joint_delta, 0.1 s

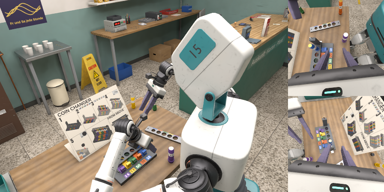R joints 104 58 -81 121 -81 71 14, 449 -126 243, 34 43 -84, 79 -62 0, 45. L joints 70 38 -58 124 -85 85 -14, 339 23 160, -7 -51 -86, -99 11 1, 57. Torso joints 313. Base. Camera -29 600 878, 46 -71 -53, -86 -51 -6

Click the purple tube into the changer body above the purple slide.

R505502501503501506503500 L486439476497505494433500 B500500500
